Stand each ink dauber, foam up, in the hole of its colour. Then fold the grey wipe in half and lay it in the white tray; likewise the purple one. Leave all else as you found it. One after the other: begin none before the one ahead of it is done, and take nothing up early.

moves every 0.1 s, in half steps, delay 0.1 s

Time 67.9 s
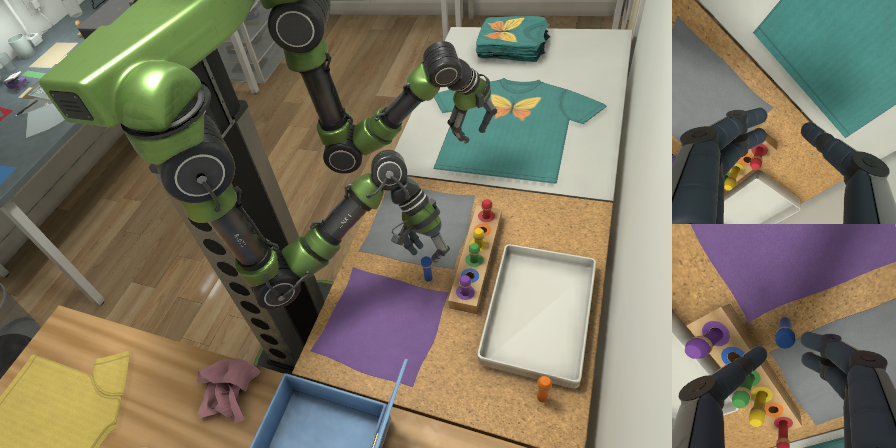C547 R499744443500600500426500567034t500474645i512525647m488525647e415725422 L539725518500600500594500534034t500526645i512475647m488475647e456725521

R497516499500498500500
R497534499
R497550499
R497558499t500504501i500494500m500494500
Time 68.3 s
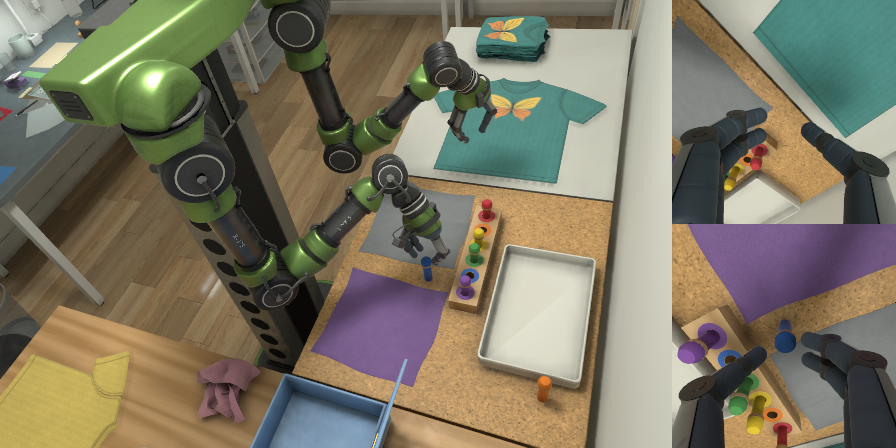C547 R499747443500600500426500567034t500474645i512525647m488525647e414725422 L539725518500600500594500534034t500526645i512475647m488475647e456725521

R497554499
R497544499t500505500m500494499
R497526499t500506500i500494500m500494500
Rt500506500i500494500m500494500
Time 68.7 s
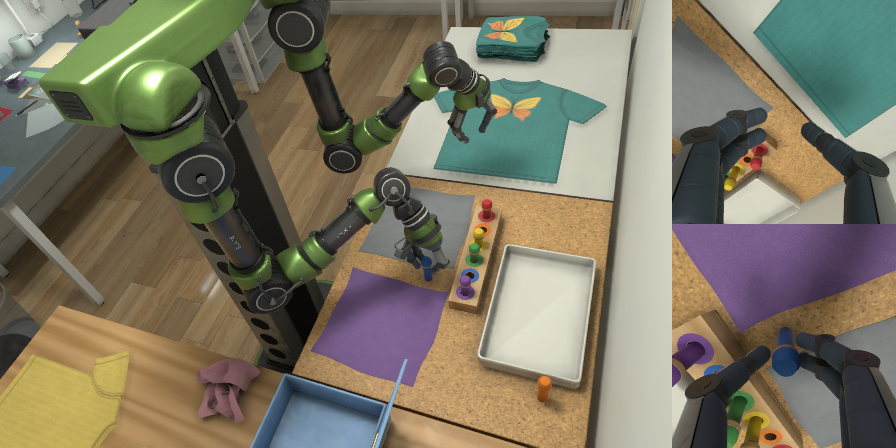C547 R499756442500600500426500567024t500478646i512520647m488519647e411725420 L539725518500600500594500534034t500526645i512475647m488475647e456725521

Rt500506500i500494500m500495500
R498498501t500506500i500494500m500494500
Rt500506500i500494500m500494500
Rt500501500i500497500m500499500
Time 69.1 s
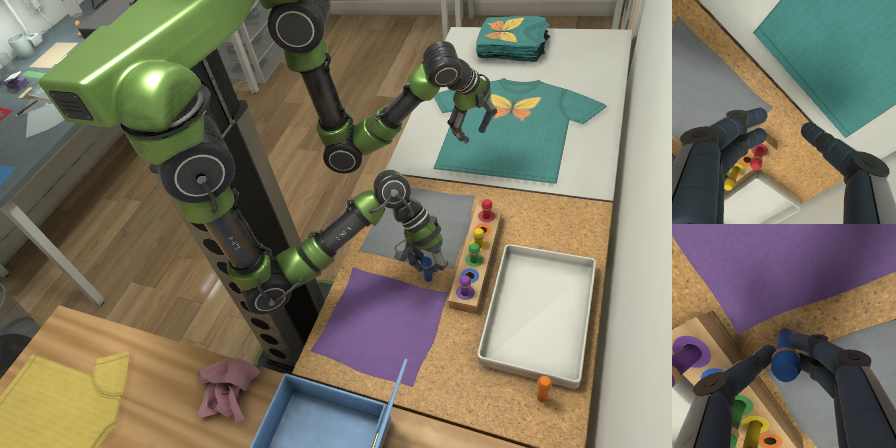C547 R499757442500600500426500567012t500484646i512513647m488514648e410725420 L539725518500600500594500534034t500526645i512475647m488475647e456725521

Rt500505498i500496498m500496498
Rt500509495i500494496m500493496
Rt500513494i500492496m500490496
hold
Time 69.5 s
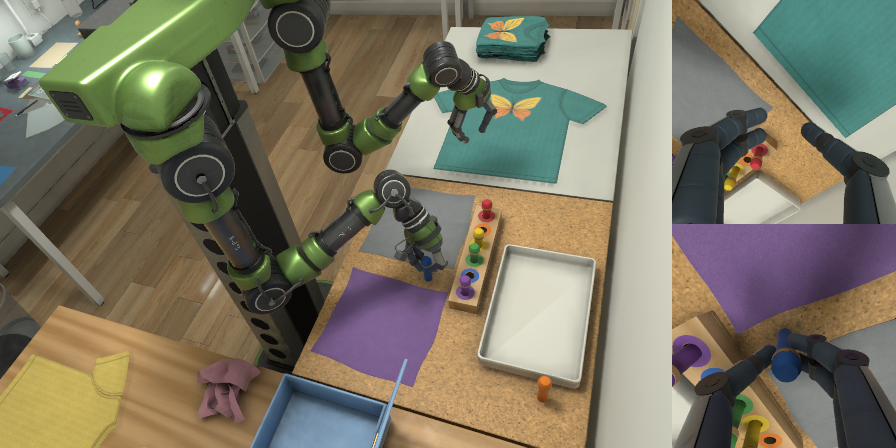C547 R499757443500600500426500567010t500486645i512512646m488514647e410725420 L539725518500600500594500534034t500526645i512475647m488475647e456725521

Rt500510496
R497486499
R497466499
R504438498
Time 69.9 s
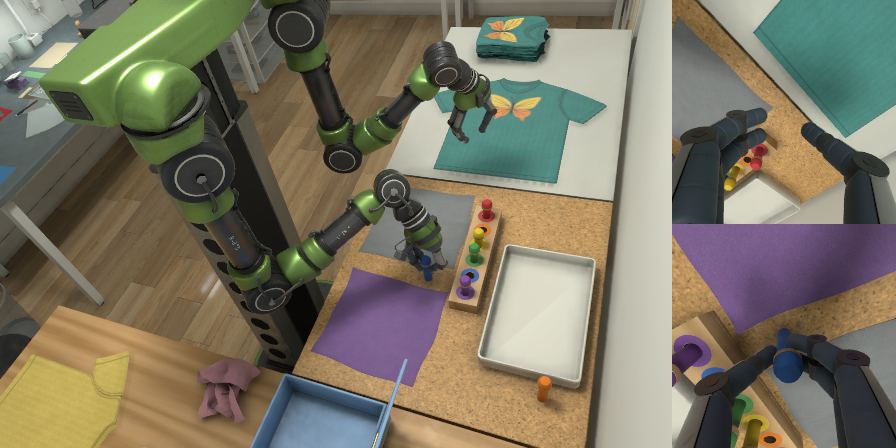C547 R499756442500600500426500567010t500486645i512512646m488514647e410725420 L539725518500600500594500534034t500526645i512475647m488475647e456725521

R514412496
R542414487500492500500
R577440477500482500500
R602474467500476500500
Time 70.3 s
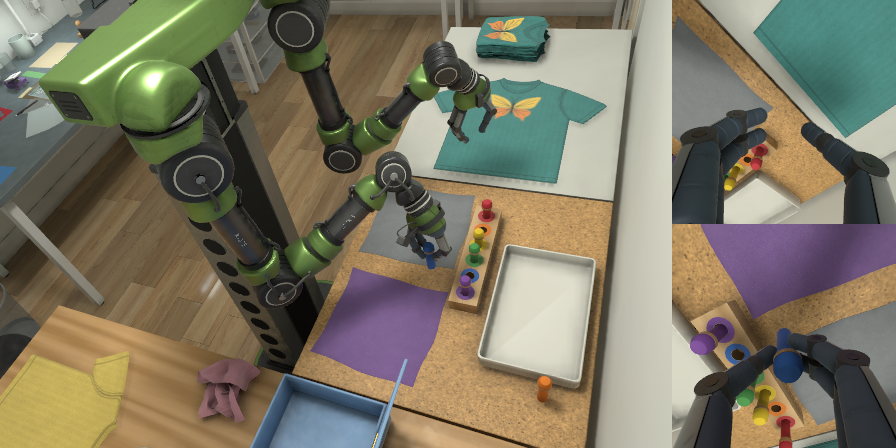C547 R505742441500600500423500564010t500486645i512512646m488514647e420724424 L538725518500600500594500534034t500526645i512475647m488475647e456725521

R608498467500474500500
R587516472499480498500
R556530483499488498500
R524530491
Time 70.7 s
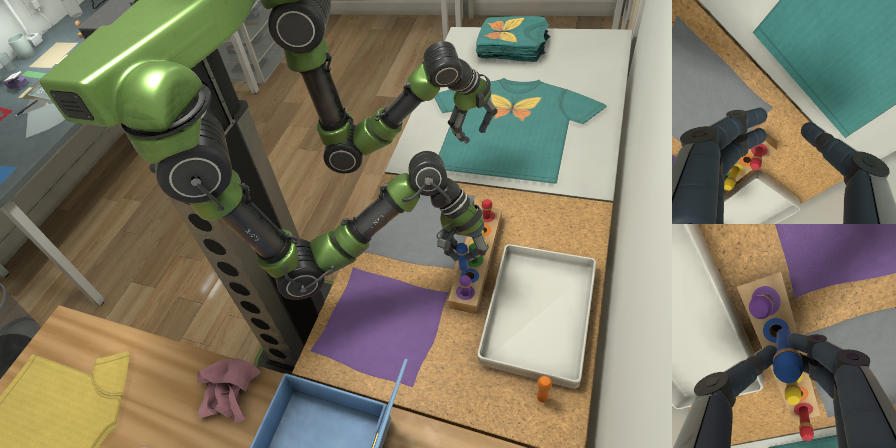C547 R521743436499600500416499554010t500486645i512512646m488514647e430722425 L539726518500600500594500534034t500526645i512475647m488475647e456725521

hold
R499506498
hold
hold
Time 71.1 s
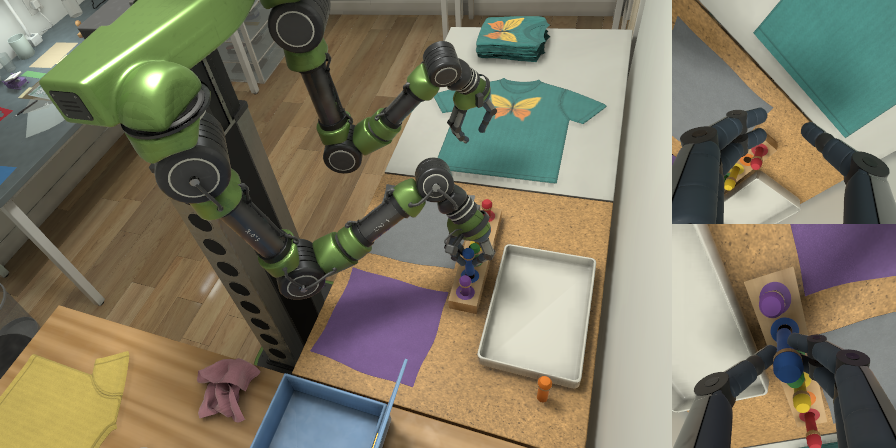C547 R523746435500600500415500553010t500486645i512512646m488514647e430722425 L538725518500600500594500534034t500526645i512475647m488475647e456725521

R497502499
R497508499
R496516502
R496520502
R497524499
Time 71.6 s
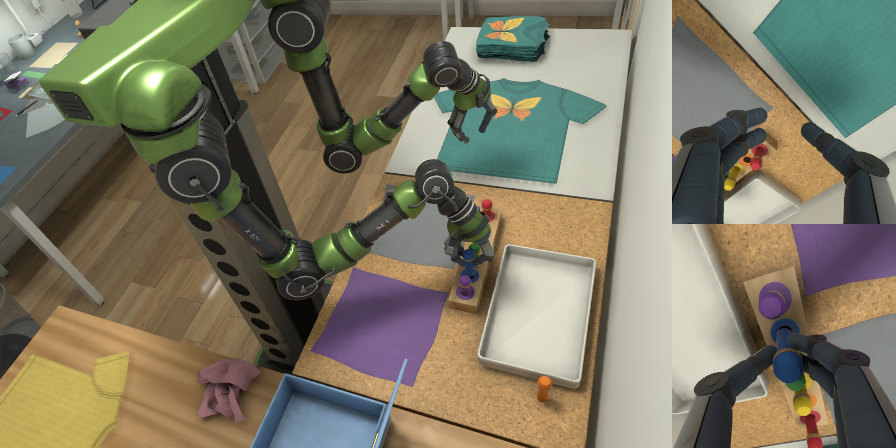C547 R523747435500600500415500553010t500486645i512512646m488514647e430722425 L539725518500600500594500534034t500526645i512475647m488475647e456725521

R498526496
R498530496t500507497i500494498m500492497
R498530496t500502499i500498499m500497499
R498526496t500499500i500501500m500501500
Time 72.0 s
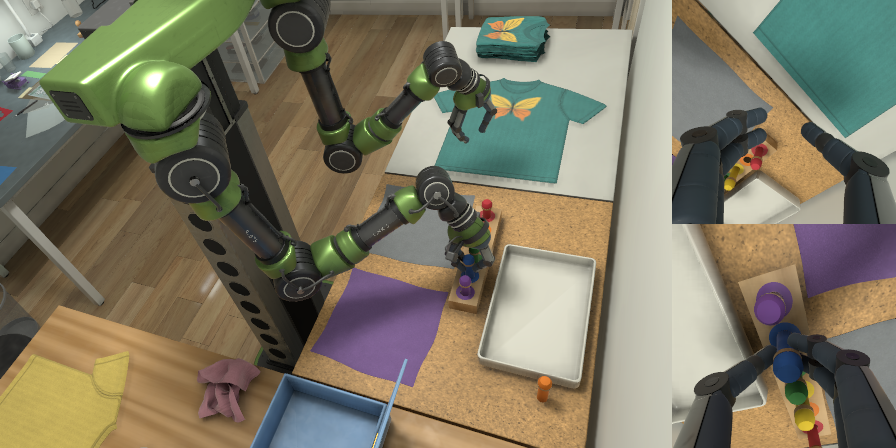C547 R523753435500600500415500553010t500486645i512512646m488514647e428723424 L539725518500600500594500534034t500526645i512475647m488475647e456725521

R499516498t500498500i500502500m500502500
Rt500497500i500504500m500504500
Rt500496500i500504500m500504500
Rt500490500i500511500m500510500
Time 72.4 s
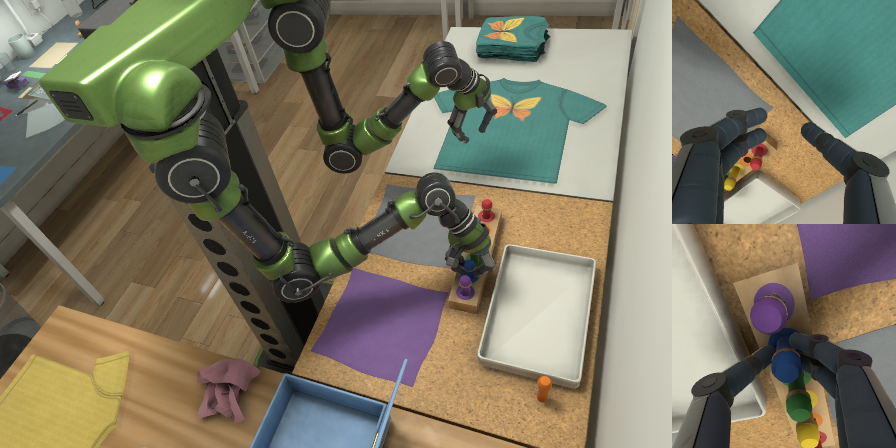C547 R523755435500600500415500553015t500483645i512514646m488516647e427723424 L539725518500600500594500534034t500526645i512475647m488475647e456725521

Rt500492500
Ri500507500m500506500
R497498499
R497484499
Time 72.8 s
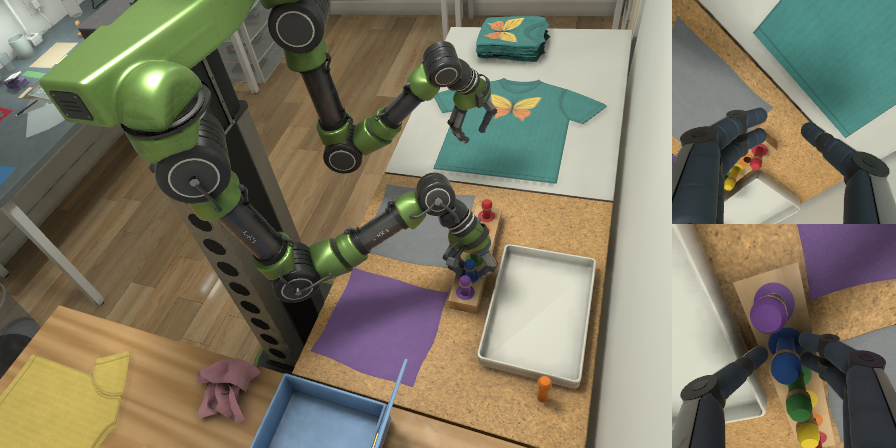C547 R523756435500600500415500553033t500474645i512524647m488525647e427723424 L539725518500600500594500534034t500526645i512475647m488475647e456725521

R497462499
R501430493
R502404486
R514412456500502500500
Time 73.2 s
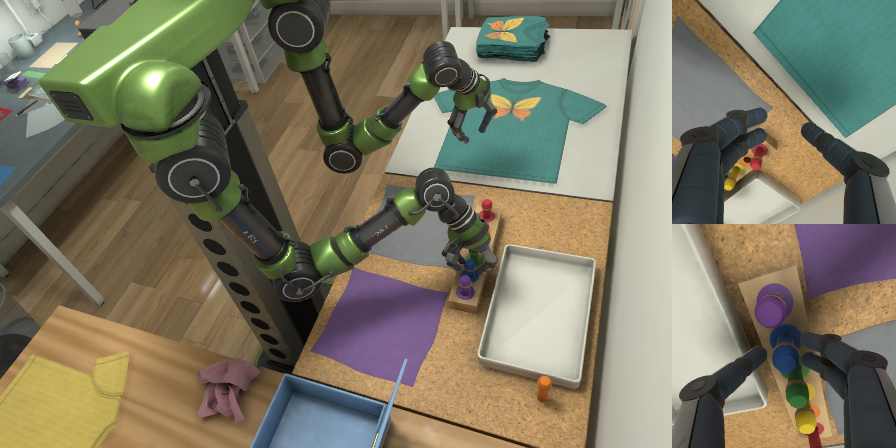C547 R523750435500600500415500553034t500474645i512525647m488525647e429723424 L539725518500600500594500534034t500526645i512475647m488475647e456725521

R524442420500506500500
R535476386500508500500
R539494371500510500500
R540500369500510500500
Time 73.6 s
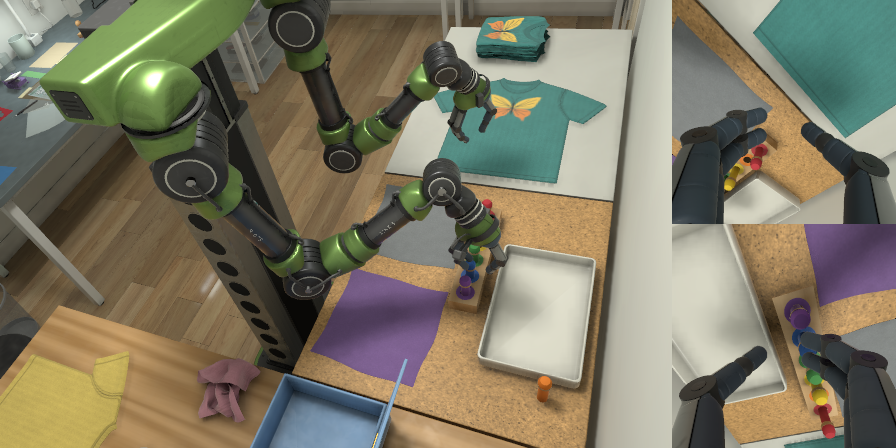C547 R528738420500600500417500556034t500474645i512525647m488525647e437721421 L539726519500600500594500534034t500526645i512475647m488475647e456725521

R540502369500510500500
R541502370500508500500
R539502371499508498500
R539502371497508499500
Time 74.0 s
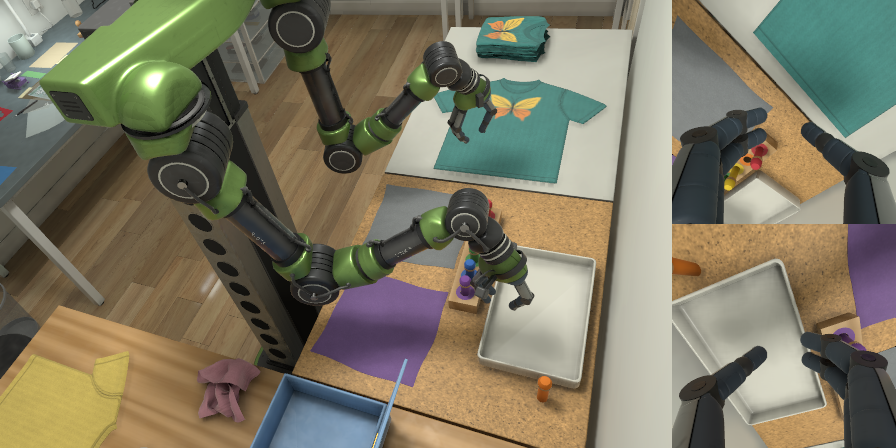C547 R534739400499600501420499560034t500474645i512525647m488525647e442719417 L539725518500600500594500534034t500526645i512475647m488475647e456725521

R539502371497510499500
R540504373499510498500
R538506378499510498500
R529514402499508498500
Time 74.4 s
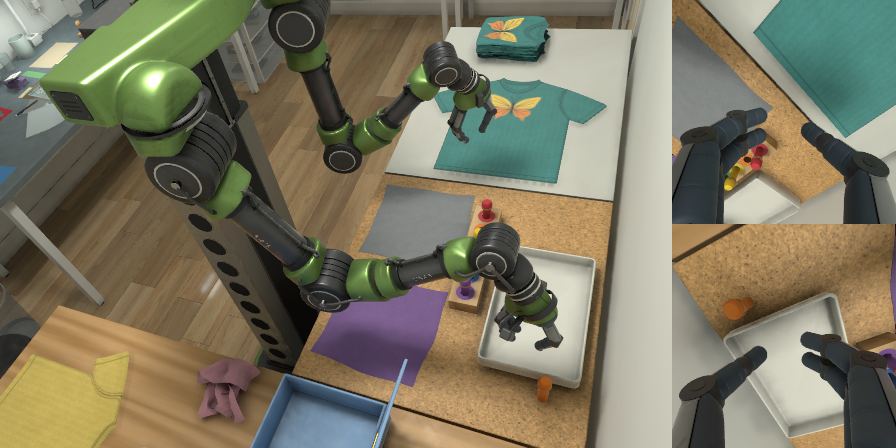C547 R543740375500600500424499565034t500474645i512525647m488525647e452713407 L539725518500600500594500534034t500526645i512475647m488475647e456725521

R519522432
R508522465
R502512486
hold
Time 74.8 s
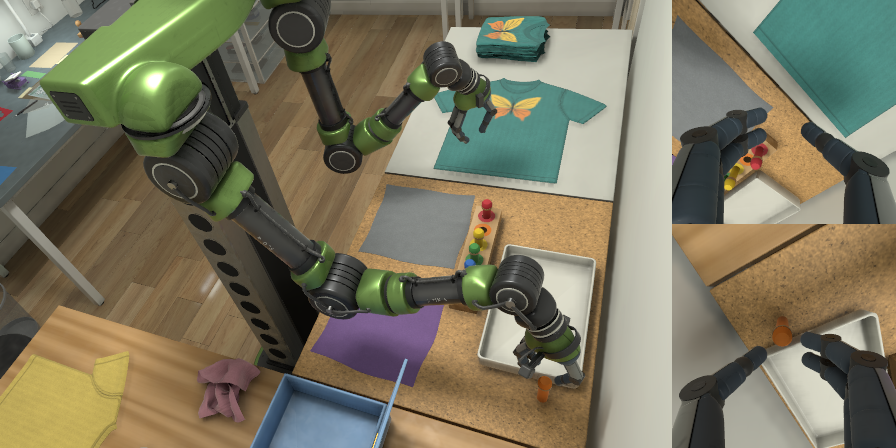C547 R546743363500600500426500567034t500474645i512525647m488525647e455711403 L539725518500600500594500534034t500526645i512475647m488475647e456725521

R498500501
hold
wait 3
R499498503
hold
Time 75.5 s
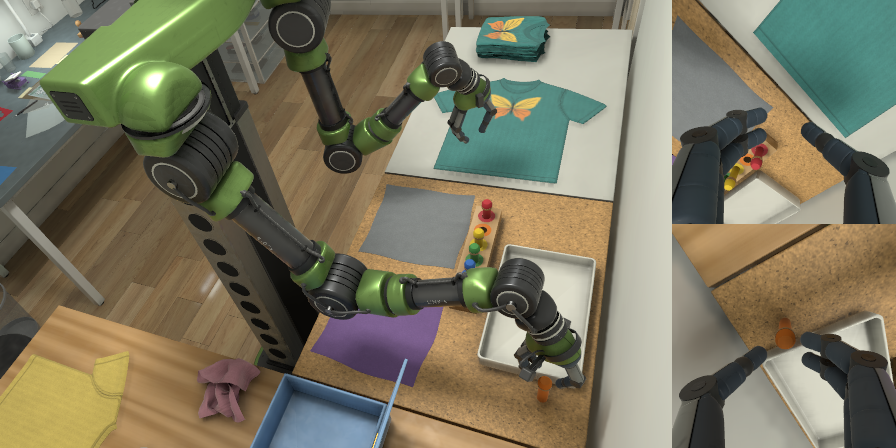C547 R546744363500600500426500567034t500474645i512525647m488525647e455711403 L539725518500600500594500534034t500526645i512475647m488475647e456725521

hold
hold
R498514501
R497532499
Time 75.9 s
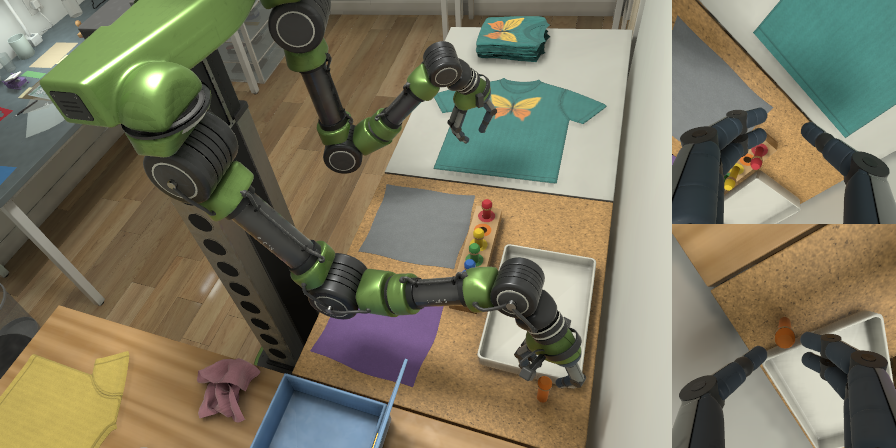C547 R546744363500600500426500567034t500474645i512525647m488525647e455711403 L539725518500600500594500534034t500526645i512475647m488475647e456725521

R496550500
R497558499t500504500i500496500m500495499
R498556501i500495500m500494499
R498544501t500504500i500495500m500494500
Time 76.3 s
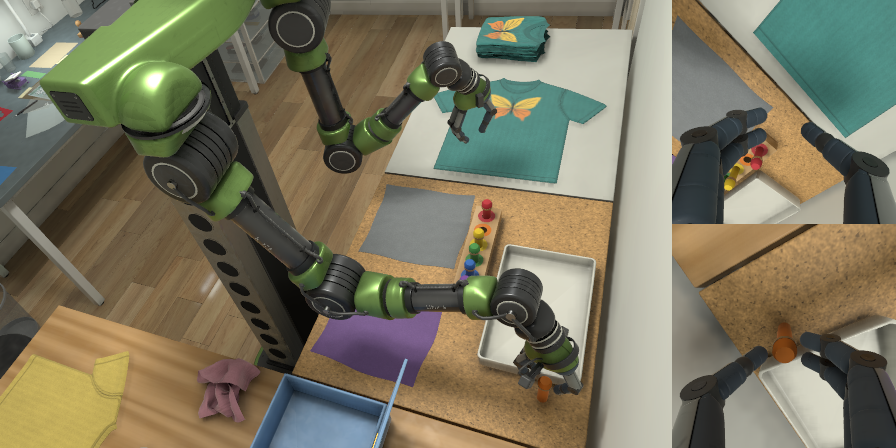C547 R546753363500600500426500567030t500476645i512523647m488523647e453712404 L539725518500600500594500534034t500526645i512475647m488475647e456725521

R498526501t500504500i500495500m500495500
Rt500504500i500495500m500496500
Rt500504500i500495500m500495500
Rt500504500i500495500m500495500
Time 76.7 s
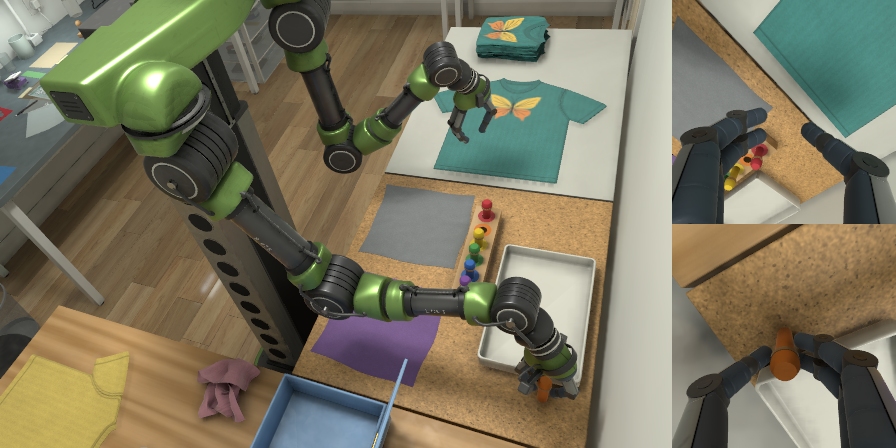C547 R546757363500600500426500567018t500481645i512517647m488517647e452713404 L539725518500600500594500534034t500526645i512475647m488475647e456725521

Rt500504500i500495500m500495500
Rt500504500i500495500m500495500
Rt500499500i500499500m500495500
Rt500502499i500498499m500498499
